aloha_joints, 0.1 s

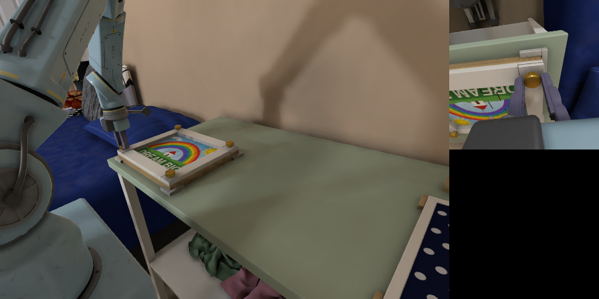R joints -24 43 38 112 -54 46 -110, 361 369 54, 0 0 -100, -10 100 0, 24. Torso joints 473. Base. Camera 106 -381 341, 60 67 -42, 71 -70 -10
[-0.413, 0.757, 0.664, 1.950, -0.940, 0.803, -1.912, 0.33, 0.473, 0.000, 0.000, 0.000]

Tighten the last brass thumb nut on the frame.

[-0.499, 0.716, 0.551, 1.958, -0.807, 0.744, -1.521, 0.28, 0.472, 0.000, 0.000, 0.000]
